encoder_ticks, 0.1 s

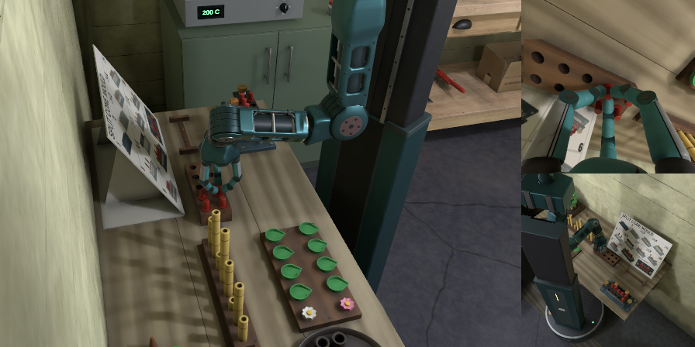R joints 29 -11 111 -40 -100 -95, 257 -175 887, 0 0 -100, 53 85 0, 9, tips 0 -12 152, 11 6 152, -12 7 152. Torso joints 811. Base. Camera 910 544 1741, -57 -51 -64, -70 71 6
2381,1928,3316,1588,912,968,9,0,-12,152,11,6,152,-12,7,152,811,0,0,2048

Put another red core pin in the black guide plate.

2379,1931,3369,1580,869,931,0,0,-7,149,5,3,148,-5,2,148,811,0,0,2048
